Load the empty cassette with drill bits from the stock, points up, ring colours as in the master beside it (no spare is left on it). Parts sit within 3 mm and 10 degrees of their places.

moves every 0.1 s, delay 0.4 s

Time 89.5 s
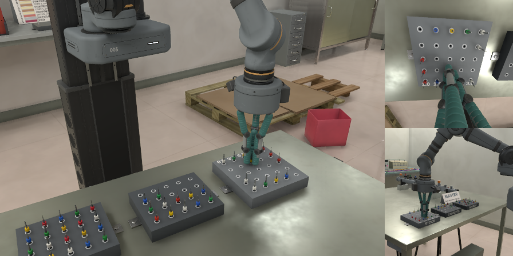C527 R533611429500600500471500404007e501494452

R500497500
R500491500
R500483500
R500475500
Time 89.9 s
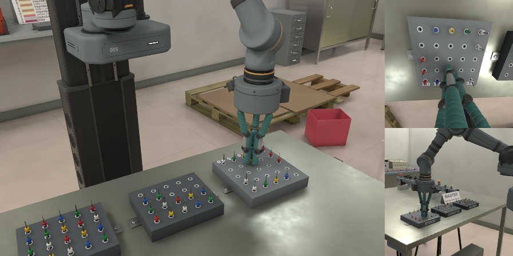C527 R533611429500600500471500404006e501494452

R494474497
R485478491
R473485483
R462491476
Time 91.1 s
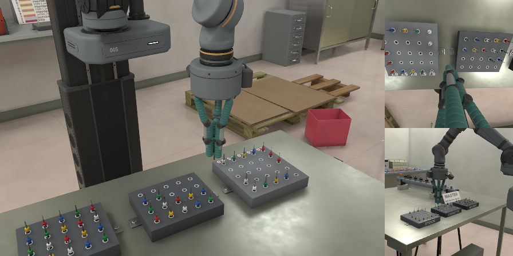C527 R507597412500600500471500404006e479481444

R488513491
R495507497
hold
hold
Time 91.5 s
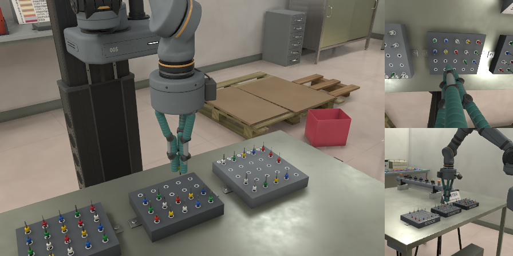C527 R491599402500600500471500404006e468483436

hold
R501510500
R501519500
R500520499
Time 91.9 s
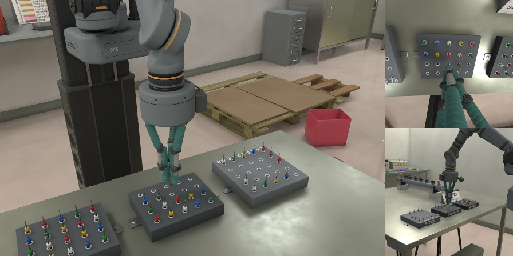C527 R486603399500600500471500404006e467485434

R500514499
R500508500
R500505501
hold
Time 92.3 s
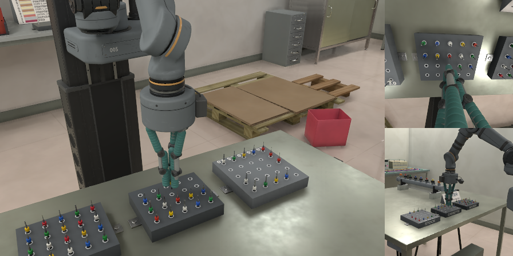C527 R487607399499600500471500404006e468488432

hold
R500500500500500500510
R500500500500500500509
hold
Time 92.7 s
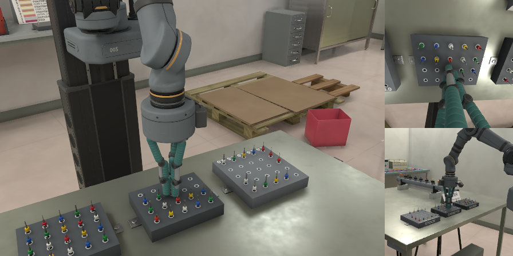C527 R487611399500600500471500404006e469491431

hold
R500499500
R500493500
R500486500
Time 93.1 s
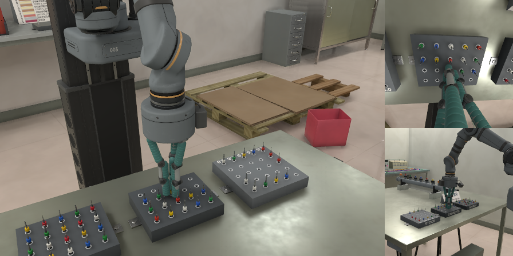C527 R487612399500600500471500404010e469491431

R500480500e492490507
R502477501e492487510
R510479505e502489510
R522485511
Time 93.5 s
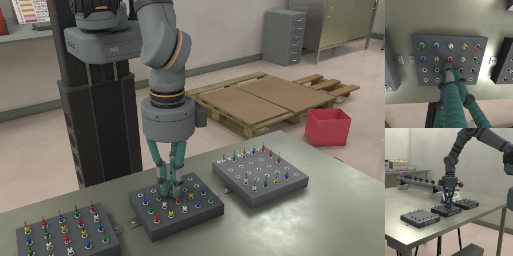C527 R487610399500600500471500404015e468490431

R535491516
R541495519
R544497520
R544498521
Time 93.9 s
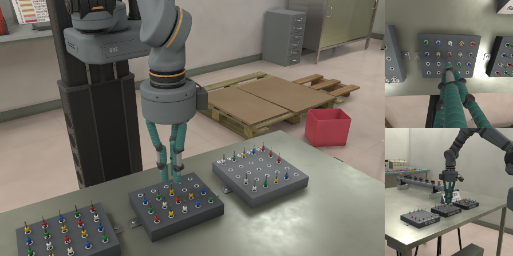C527 R488601400500600500471500404015e467485435

R545499522
R545500522
R545500521
R546500521
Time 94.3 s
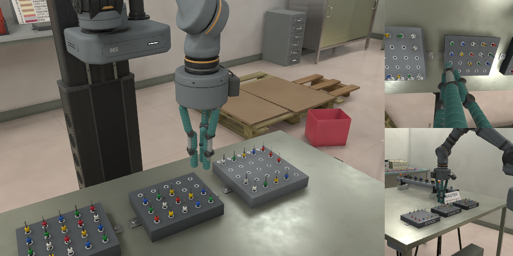C527 R502598407500600500471500404015e477484441

R545501521
R544501520
R539502518
R533505515
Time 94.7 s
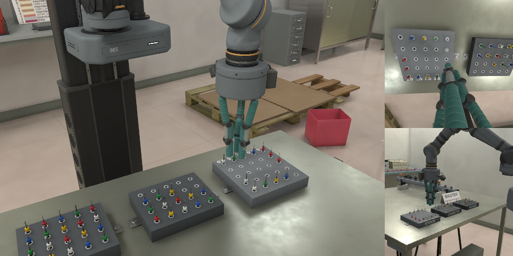C527 R522598416499600500471500404015e490487447

R523509510
R514513506
R506518502
R502521500
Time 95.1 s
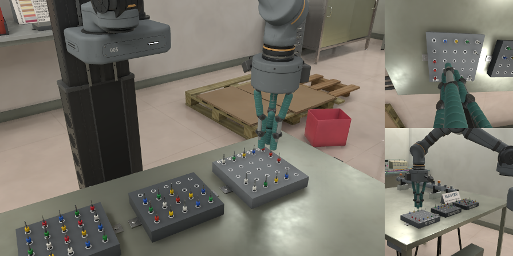C527 R543599426499600500471500404015e503492454

R500519500
R500515500
R500510500
R500505500
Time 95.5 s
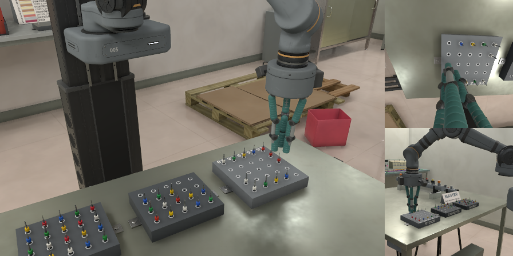C527 R550604429499600500471500404015e509498456

R500502500
hold
hold
hold
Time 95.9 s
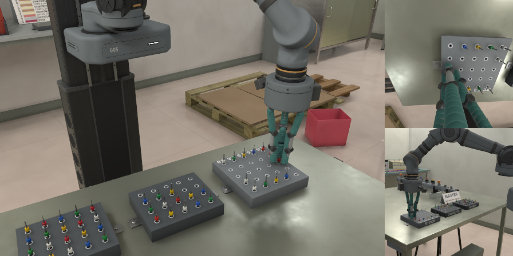C527 R550611429499600500471500404015e510502455

R500500500500500500485
hold
hold
hold
hold
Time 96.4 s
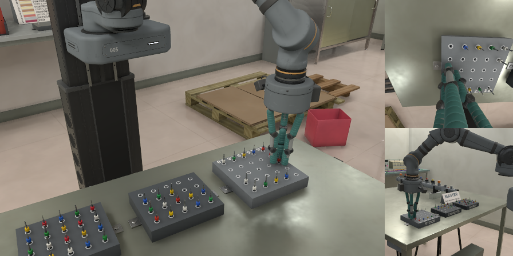C527 R550612429500600500471500404015e510502455

hold
hold
hold
R500497500
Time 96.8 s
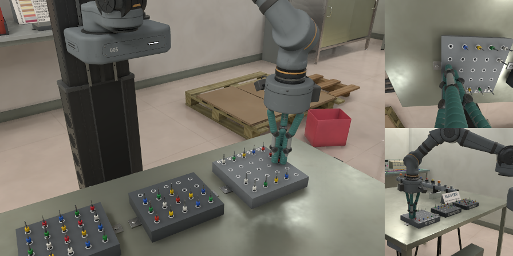C527 R550612429500600500471500404007e510502455

R500491500
R499483500
R499475500
R494473498
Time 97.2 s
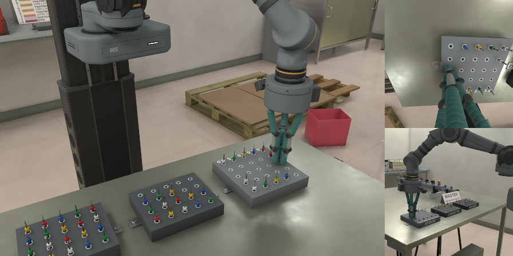C527 R550612429500600500471500404006e510502455

R486477493
R474485487
R462491482
R455496480
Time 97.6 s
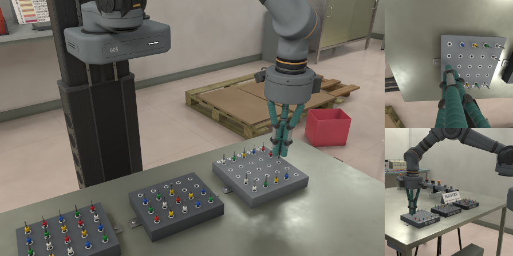C527 R550605429500600500471500404006e508497456

R453499479
R454500479
R453500478
R453500478
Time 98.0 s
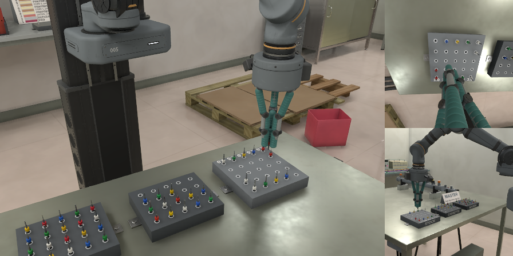C527 R542598425500600499471499404006e500489453

R453500478
R455502479
R460505481
R468510485
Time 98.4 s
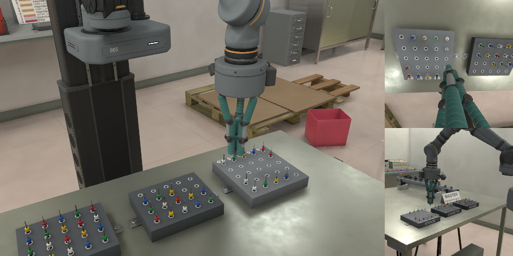C527 R519597415500600500471500404006e487484446

R478515489
R487514494500500500500
hold
R499501500
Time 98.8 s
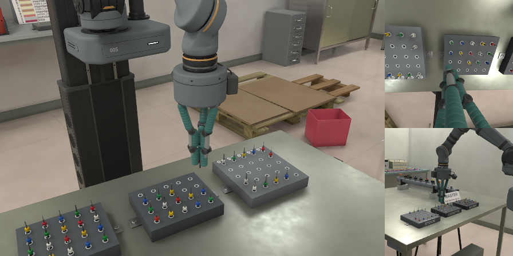C527 R500598406500600500471500404006e474483440

hold
hold
R501510500
R500519500
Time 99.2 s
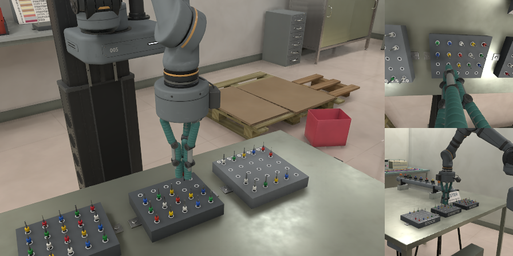C527 R493603403500600500471500404006e471485436

R500520499
R500515499
R500509500
R500504501
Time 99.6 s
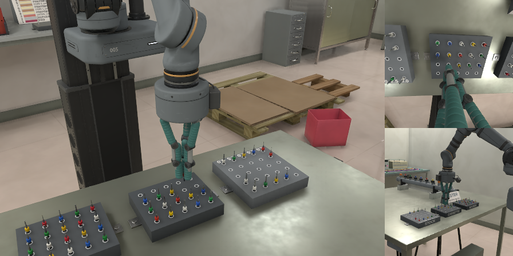C527 R493604403500600500471500404006e471486435

R500501500
hold
hold
R500500500500500500510
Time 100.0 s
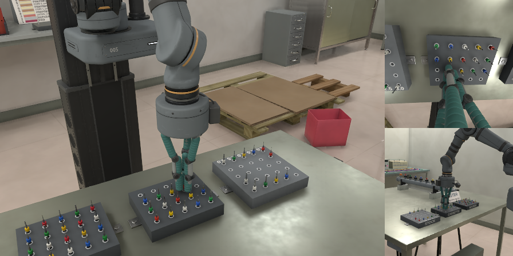C527 R493611403500600500471500404006e473491433

R500500500500500500509
hold
hold
R500497500
R500490500
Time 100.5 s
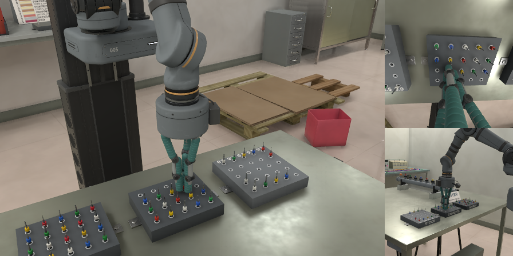C527 R493612403500600500471500404006e473491433

R500483500
R500477501
R504477505
R511482512
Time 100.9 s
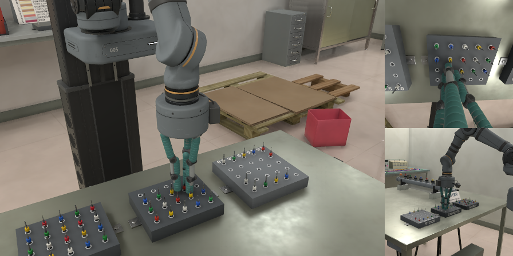C527 R493611403500600500471500404015e473491433

R519488521
R526493528
R530496532
R531498533
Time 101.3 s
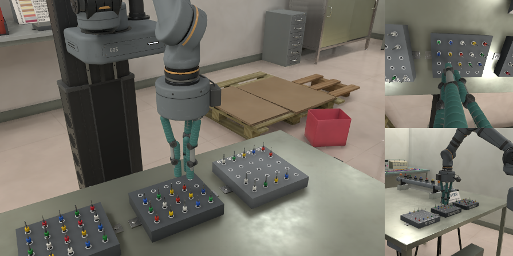C527 R494601404500600500471500404015e471485437

R528500531
R525503527
R519507521e513505510
R512511514
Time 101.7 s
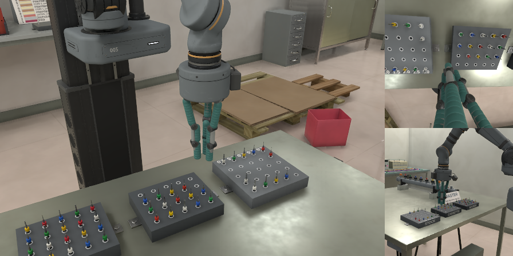C527 R506598417500600500471500404015e478480444

R506515507
R502520503
R501521500
R500518499
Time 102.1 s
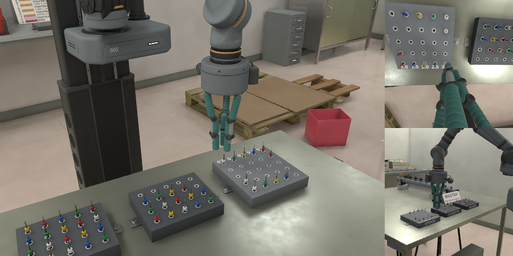C527 R516600427500600500471500404015e486480451

R500513499
R500508500
R500503500
hold
